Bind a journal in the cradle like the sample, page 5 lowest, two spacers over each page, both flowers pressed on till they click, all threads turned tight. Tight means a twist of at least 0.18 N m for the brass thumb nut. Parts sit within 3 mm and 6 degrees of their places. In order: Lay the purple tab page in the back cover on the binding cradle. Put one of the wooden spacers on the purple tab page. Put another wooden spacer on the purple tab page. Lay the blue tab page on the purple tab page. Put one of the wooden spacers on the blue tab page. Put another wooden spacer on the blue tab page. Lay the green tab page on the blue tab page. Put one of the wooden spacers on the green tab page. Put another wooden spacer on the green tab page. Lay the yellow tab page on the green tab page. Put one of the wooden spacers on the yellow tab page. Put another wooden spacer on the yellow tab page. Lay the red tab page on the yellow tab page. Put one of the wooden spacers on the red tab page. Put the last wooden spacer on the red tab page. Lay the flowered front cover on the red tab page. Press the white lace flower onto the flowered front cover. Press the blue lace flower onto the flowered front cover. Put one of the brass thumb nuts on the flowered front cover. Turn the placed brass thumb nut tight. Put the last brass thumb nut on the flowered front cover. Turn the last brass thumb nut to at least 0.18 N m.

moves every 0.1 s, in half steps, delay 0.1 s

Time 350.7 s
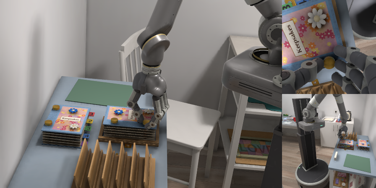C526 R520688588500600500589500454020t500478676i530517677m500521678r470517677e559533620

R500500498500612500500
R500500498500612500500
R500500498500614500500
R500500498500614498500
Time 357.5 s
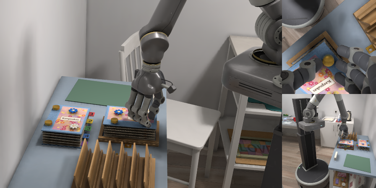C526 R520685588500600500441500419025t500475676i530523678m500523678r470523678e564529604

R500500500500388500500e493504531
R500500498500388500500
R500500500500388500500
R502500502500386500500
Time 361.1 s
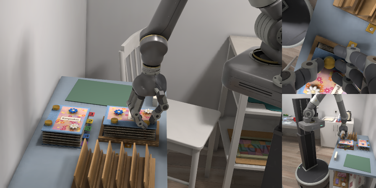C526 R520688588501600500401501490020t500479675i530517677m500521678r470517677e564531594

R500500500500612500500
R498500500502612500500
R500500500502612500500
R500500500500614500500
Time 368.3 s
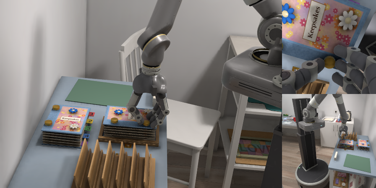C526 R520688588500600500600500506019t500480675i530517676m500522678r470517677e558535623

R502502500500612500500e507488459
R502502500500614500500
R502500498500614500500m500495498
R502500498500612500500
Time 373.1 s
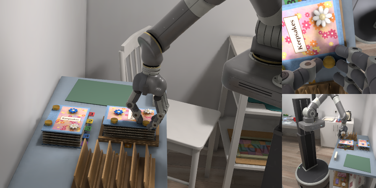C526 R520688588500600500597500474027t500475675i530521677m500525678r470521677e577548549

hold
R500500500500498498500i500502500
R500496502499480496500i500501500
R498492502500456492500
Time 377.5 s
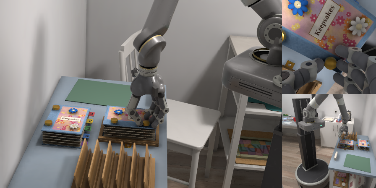C526 R519689588503600502589496545020t500481674i530519677m500524678r470519677e554540630

R502506500i500495499m500489497r500496499
R502506500500504498500r500497499
R502506500500516500500t500511497
R502506500500530500500m500488497r500498500
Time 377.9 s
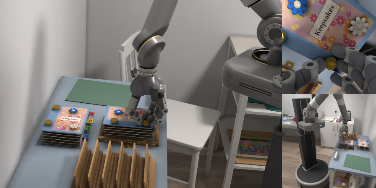C526 R519689588504600502590496543019t500482673i530513675m500524678r470514675e554540630

R503506503500550500500
R503506503500566500500i500499500m500486497
R503506503500574498500
R503506503500578498500
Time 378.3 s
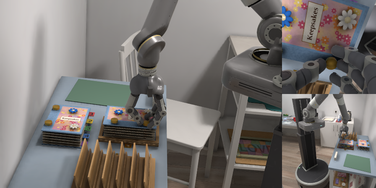C526 R519689588504600500600496505019t500483674i530512675m500525678r470512675e555538628

R503506503500578500500t500511496i500499500m500485496r500498500
R503506503500576500500
R504506501500576500500
R504506501500576500500
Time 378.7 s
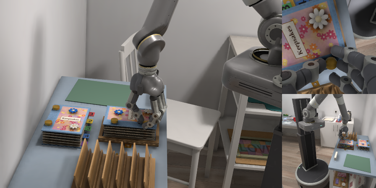C526 R519689589504600498590496457019t500483674i530512675m500525678r470511675e556537626

R504506501500576500500e506490471
R504506499500576500500
R504506499500576500500
R504506499500578500500
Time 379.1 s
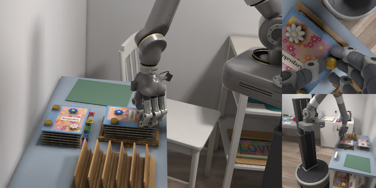C526 R519689589502600496547496412018t500483674i530511675m500524678r470510675e558534619

R504506499500578500500
R505506497500574500500
R503506497498564500500
R503506497498548500500
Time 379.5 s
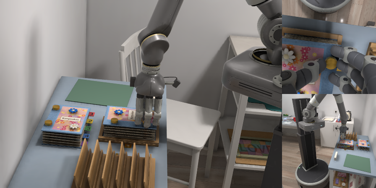C526 R520689589500600496494496400018t500483674i530511675m500524678r470510675e560532613

R503506497500528500500
hold
hold
R503504497498504500500t500510497i500499500m500487497
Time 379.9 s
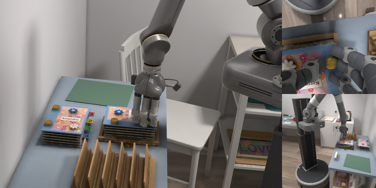C526 R520689589499600496478496403018t500483674i530511675m500524678r470510675e561531612

R501502496t500504499m500494499
R501500496t500499500i500501500m500501500
R501498496500506500500t500498500i500503500m500502500r500502500
R501494494500524500500t500497499i500504500m500503499r500504500
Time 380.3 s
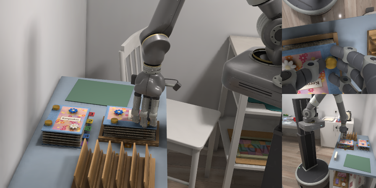C526 R520689589499600496477496403021t500481675i530511675m500525679r470510675e561531612

R501492494500548500500t500497499i500505500m500504499r500505500
R503490497500576500500t500494500i500509501r500510501
R502490498500596500500t500493501i500510502m500499500r500511502
R500492500500602500500t500495501i500509502r500509502
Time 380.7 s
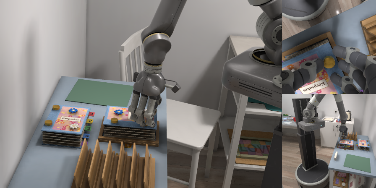C526 R520687588497600497437496422029t500476674i530518676m500529678r470518676e564529605

R500496498500602500500t500497501r500506502
R500498498500602500500i500503501e514498444
R500498498500604500500t500499501
R500500498500602500500
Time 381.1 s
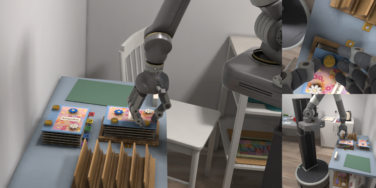C526 R520686588496600499402496481031t500473675i530525677m500527678r470525678e567528597

R498500500502602500500r500501500
R498500500502602500500
R498500498500602500500
R500502500500602500500
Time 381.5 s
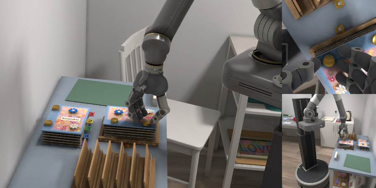C526 R520686588497600503425496566031t500472676i530525678m500526678r470526678e570530582

R500502500502602500500
R498500498502602500500
R498500500500602500500
R498502502500604500500
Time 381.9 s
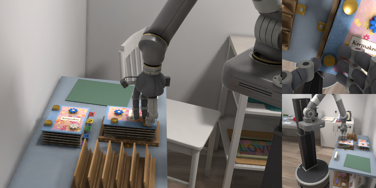C526 R520686588500600504485496599031t500472676i530525678m500526678r470526678e572533574

R498504502500602500500
R500506500502602500500
R500508502502598500500
R498508502500580500500
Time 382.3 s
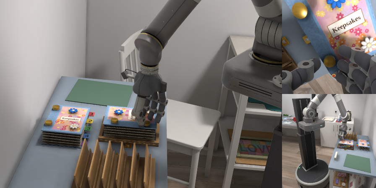C526 R520687588503600503568495573031t500472676i530525678m500526678r470526678e573540561

R500508502500558500500t500504500i500497500m500496500r500496500e500524471
R502506502500530500500t500505500i500496500m500495500r500495500
R502504500i500496500m500495500
R500506500500500500500t500505500i500496500m500495500r500496500
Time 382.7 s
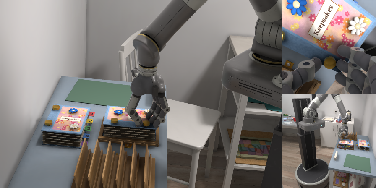C526 R519688588504600502590495544027t500474676i530524678m500524678r470523678e573543557

R498510500t500502499i500501500m500498499r500499500
Rt500506498i500498499m500495498r500498499
Rt500511496i500496498m500491497r500495498
Rt500515495i500493498m500489497r500493498
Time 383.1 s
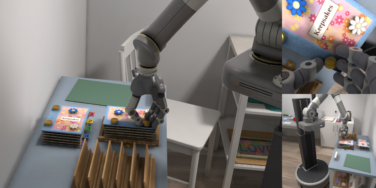C526 R519689588503600502590496543024t500477675i530521678m500525679r470520678e572543557

Rr500495498
Ri500495499m500487497r500495499
R502506502500500500500t500511496
R502506502500514500500m500486496
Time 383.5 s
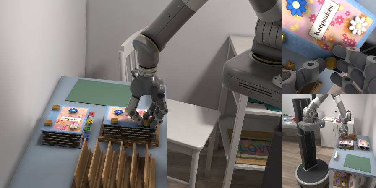C526 R519689588504600502590496543019t500482674i530514676m500524678r470514676e572544557

R502506502500530500500t500511496i500498500r500498500
R502506502500550500500
R502506502500566500500
R502506502500572500500
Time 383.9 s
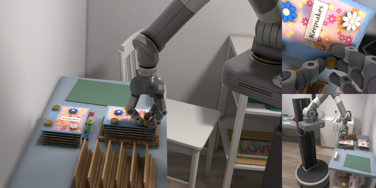C526 R519689588504600501599496515018t500483674i530512675m500524678r470511676e573547553

R503506503500574500500t500512496i500499500m500485496
R503506503500574500500
R503506503500572498500
R504506501500558498500
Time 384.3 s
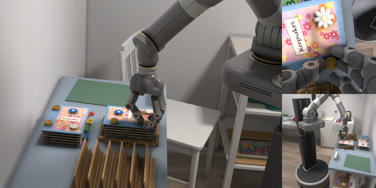C526 R519689589504600499594496466018t500483674i530512675m500525678r470511675e574550549

R504506499500542500500
R504506499500522500500
hold
R502508498500502500500
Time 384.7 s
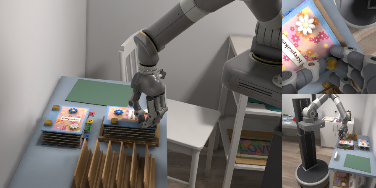C526 R519689589503600497578496438018t500483674i530511675m500525679r470511675e575554546

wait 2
R502504498t500508497m500487497
R502502498t500503499m500496499
R502500498t500499500i500501500m500501500r500501500
R502496498t500498500i500502500m500502500r500502500
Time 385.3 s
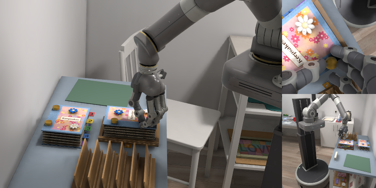C526 R519689589503600497578496437019t500483674i530511675m500525679r470511675e575553546

R502480498t500497500i500504500m500503500r500504500
R502468500t500496499i500505500m500504499r500505500
R502476500t500493501i500510502m500503500r500510502e507478514
Rt500493501i500510502m500499499r500510502e497476522
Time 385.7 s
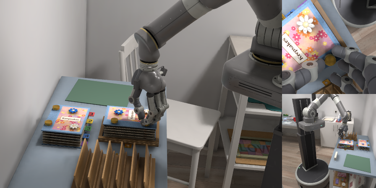C526 R519684589503600497578496437026t500479674i530515675m500529679r470515675e578549547

Ri500508502m500497500r500509502e492478527
R502490500t500492501i500509501m500501499r500509501
R512456501t500485501i500515501m500511500r500516501
R525430499t500479501i500521501m500518500r500521501
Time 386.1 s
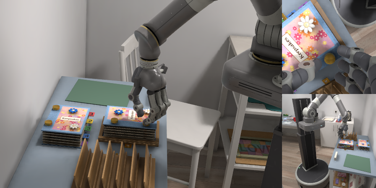C526 R520682589503600497578496437033t500472675i530526678m500528678r470526678e580544551

R541424499
R551428499i500510500r500510500
R551438499
R533464499e542470522
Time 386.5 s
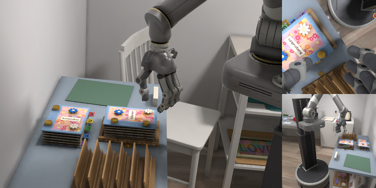C526 R528667588503600497578496437066t500454676i530544678m500544678r470544679e592534555

R510490500
hold
hold
hold
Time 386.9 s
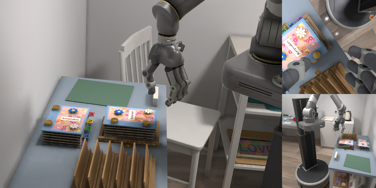C526 R531662588503600497578496437069t500453676i530545678m500545678r470546678e598530558

hold
hold
hold
hold
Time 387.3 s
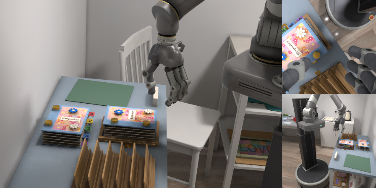C526 R532662588503600497578496437069t500453676i530545678m500545678r470546678e598530558

hold
hold
hold
hold
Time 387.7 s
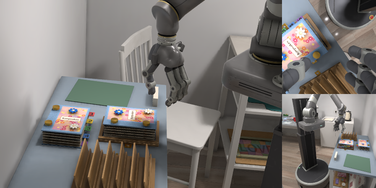C526 R532662588503600497578496437069t500453676i530545678m500545678r470546678e598530558

hold
hold
